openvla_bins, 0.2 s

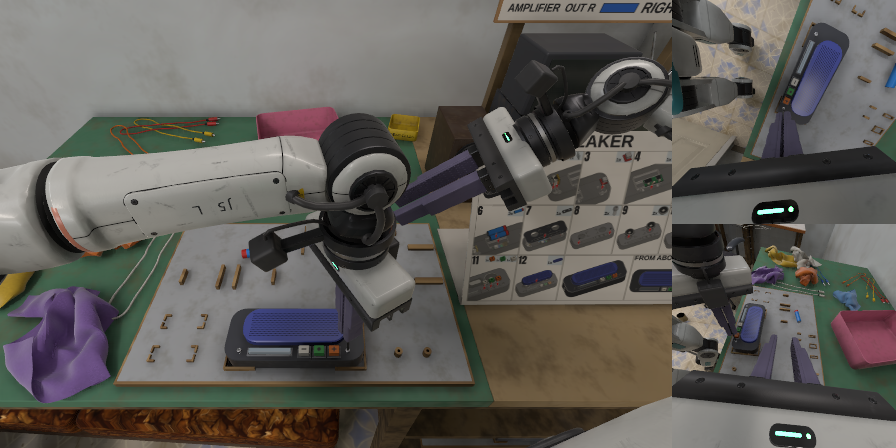R 96 -25 462, -77 41 49, 4 -73 68, 26. L 19 137 433, 0 71 71, -52 -61 60, 2. Base. Head -19 45. Camera 523, 0 -71 -71

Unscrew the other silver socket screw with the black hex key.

128 128 128 128 128 128 52 128 129 129 127 135 135 0 128 128 128 128 128
